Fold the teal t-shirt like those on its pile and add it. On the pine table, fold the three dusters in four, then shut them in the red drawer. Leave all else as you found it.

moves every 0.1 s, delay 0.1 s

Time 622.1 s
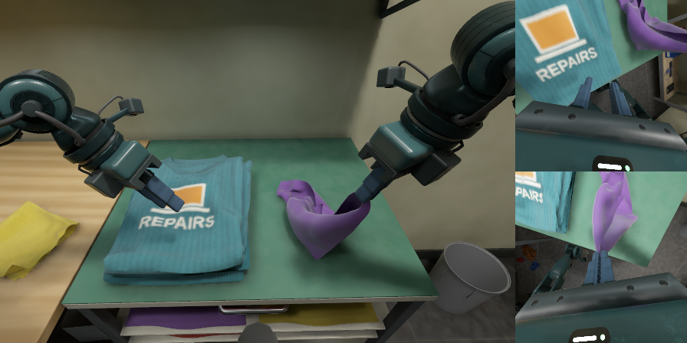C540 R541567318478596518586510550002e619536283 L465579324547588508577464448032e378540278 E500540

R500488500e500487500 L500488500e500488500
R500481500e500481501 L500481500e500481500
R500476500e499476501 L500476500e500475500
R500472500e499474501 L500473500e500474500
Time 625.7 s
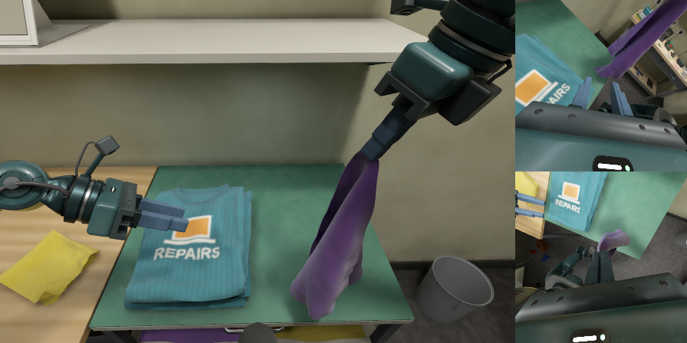C540 R537546317472594518581513557002e615528287 L470586321585550516536467413035e370550260 E500540

R496482499500497501500 L502504497511507490500
R497482499501498501500 L502505497511508490503
R497483499501498501500 L503505497511508489500
R497482499500498501500 L503505496511508489500
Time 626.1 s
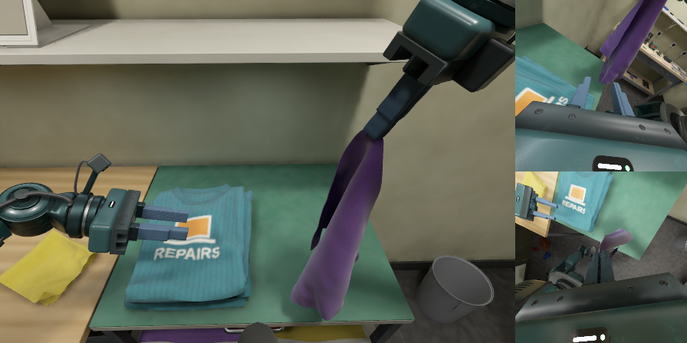C540 R536538316470594517579514560002e613525288 L471588320594533513521477405038e370555258 E500540

R497482499500498501500 L502505496510508489500
R496482499501498501500 L502505496510508489500
R496482499501498501500 L503504496511507489500e506515504
R497483498500498501500 L502504496511507490500
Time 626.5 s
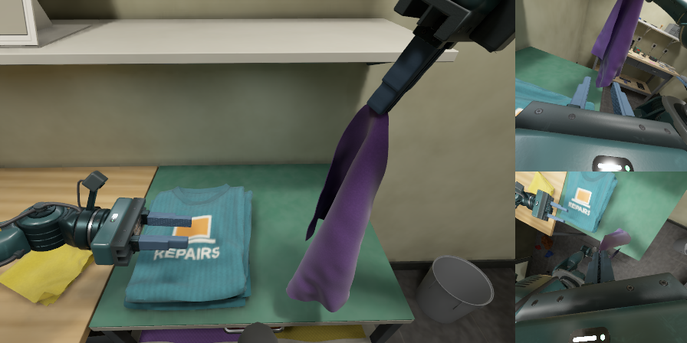C540 R534530316468593517576514563002e611521290 L472590318599514505507490401038e372562258 E500540

R498488499500498501500 L501503497508506492500
R499493500 L501502498504503495500
L501501499502501498500
hold
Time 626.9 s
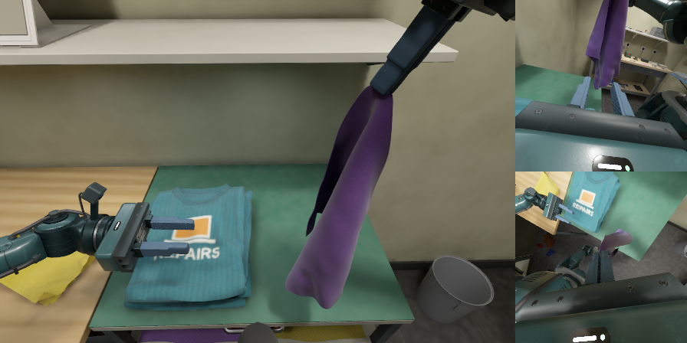C540 R534525315467593516575515565002e609519290 L472591317600503499500500400038e375568260 E500540

hold
hold
hold
hold
